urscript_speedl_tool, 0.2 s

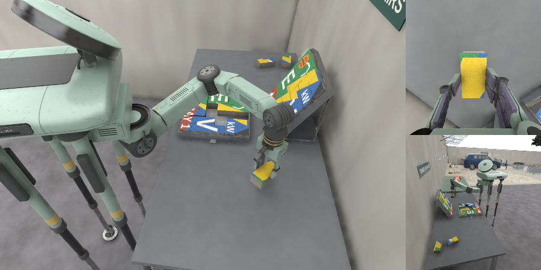R 215 745 575, 1 100 0, -66 0 75, 51. Base. Camera 858, -1 71 71, 100 2 0

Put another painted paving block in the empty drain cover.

speedl(in_tool([-0.131, 0.232, -0.002, 0.00, 0.00, -1.61]), a=5)
rq_move(164)
set_base([0.000, 0.000, 0.00])
